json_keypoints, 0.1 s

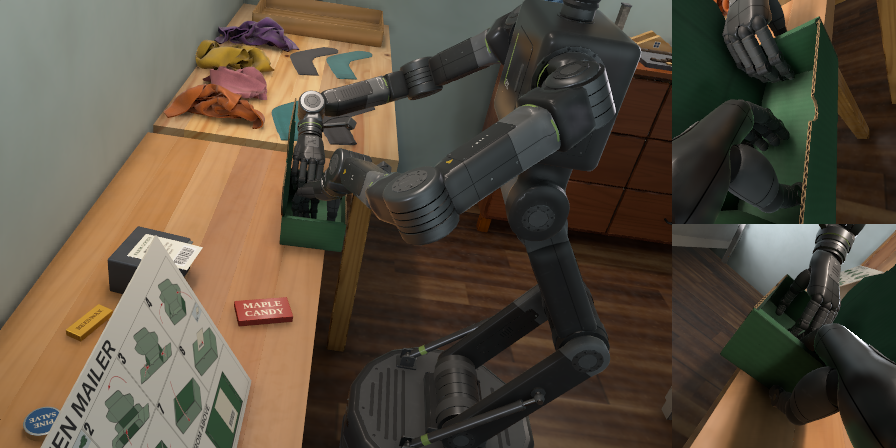R 443 -98 817, -5 34 -94, -15 93 34, 9, tips 17 36 122, 20 60 125, 5 58 124, -13 57 121, -28 61 109. L 410 42 818, 0 1 -100, -59 81 1, 54, tips 15 -12 124, 21 -82 126, 4 -81 125, -13 -82 121, -27 -84 109. Base. Camera 359 1249 1580, 1 -85 -53, -99 -9 13
{"right": {"points": [449.0, -138.5, 929.4, 445.4, -111.1, 811.7, 441.0, -84.6, 821.5], "thumb": [16.5, 35.7, 122.1], "index": [20.4, 60.3, 124.9], "middle": [4.8, 58.3, 123.7], "ring": [-12.5, 57.3, 121.4], "little": [-27.9, 61.2, 109.0]}, "left": {"points": [410.3, 41.1, 937.9, 388.2, 72.1, 818.2, 431.7, 12.0, 817.6], "thumb": [15.0, -12.2, 124.1], "index": [20.9, -81.6, 125.6], "middle": [4.1, -81.2, 125.4], "ring": [-12.6, -82.1, 121.2], "little": [-27.2, -83.9, 108.9]}, "base": [0.0, 0.0, 0.000]}

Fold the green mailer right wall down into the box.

{"right": {"points": [447.7, -140.3, 921.5, 443.0, -111.7, 803.9, 438.3, -82.7, 815.4], "thumb": [16.5, 34.2, 122.1], "index": [20.3, 61.3, 124.9], "middle": [4.8, 61.3, 123.6], "ring": [-12.6, 60.2, 121.4], "little": [-27.9, 63.1, 109.0]}, "left": {"points": [410.0, 41.4, 929.1, 385.7, 74.7, 810.5, 428.9, 15.3, 807.8], "thumb": [15.1, -12.3, 124.1], "index": [20.8, -79.0, 125.1], "middle": [4.1, -82.7, 125.8], "little": [-27.3, -84.0, 108.9]}, "base": [0.0, -0.1, -0.001]}
